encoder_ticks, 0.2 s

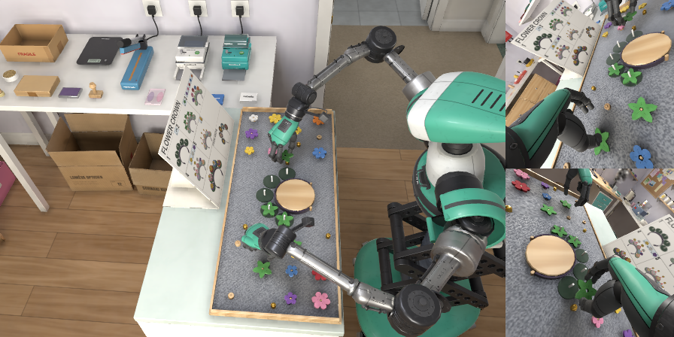R joints -45 131 60 103 112 -46 -3, 553 -117 81, -1 0 -100, 66 76 -1, 35, tips 15 22 124, 24 72 125, 6 73 125, -10 43 56, -22 41 51. L joints 107 60 -86 88 107 -64 -25, 597 242 76, 0 0 -100, -64 77 0, 49, tips 14 -14 124, 24 -78 125, 6 -79 125, -10 -40 66, -22 -39 60. Torso joints 177. Base. Camera 515 883 1190, 10 -64 -76, -99 -9 -5
1539,3535,2735,3221,3323,1528,2013,35,15,22,124,24,72,125,6,73,125,-10,43,56,-22,41,51,3262,2729,1070,3047,3263,1322,1768,49,14,-14,124,24,-78,125,6,-79,125,-10,-40,66,-22,-39,60,177,0,0,2048

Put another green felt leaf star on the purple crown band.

1492,3624,2763,3130,3356,1539,1973,21,16,36,121,23,65,124,6,67,123,-10,43,55,-21,41,52,3252,2738,1062,2994,3326,1297,1632,49,15,-14,124,24,-79,125,6,-79,125,-10,-40,66,-21,-39,60,177,0,0,2048
